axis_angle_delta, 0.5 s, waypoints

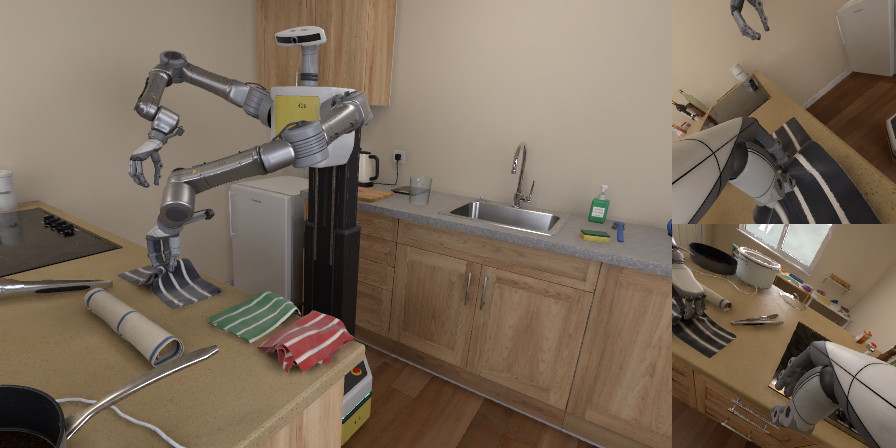R 522 -315 1124, -5 10 -99, 100 0 -5, 22, tips 15 32 135, 25 69 135, 6 70 135, -11 70 131. L 684 49 959, 0 -1 -100, 6 100 -1, 0, tips 17 -41 133, 24 -57 135, 7 -58 135, -11 -54 132. Base. Camera 1222 1023 1400, -77 -58 -28, -61 79 4

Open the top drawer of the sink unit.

right position: 0.1 0.0 0.0; rotation: 0.67 0.70 -0.24 0.6; thumb: 0.0 -0.1 0.0; index: 0.0 0.1 0.0; middle: 0.0 0.0 0.0
left position: 0.0 0.0 5.9; rotation: 0.09 0.99 -0.05 0.1; gripper: 0.0; thumb: 0.1 -1.0 -0.4; index: -0.1 0.6 -0.2; middle: 0.0 0.3 -0.2; ring: 0.0 0.0 0.0
base: 0.0 0.0 0.0
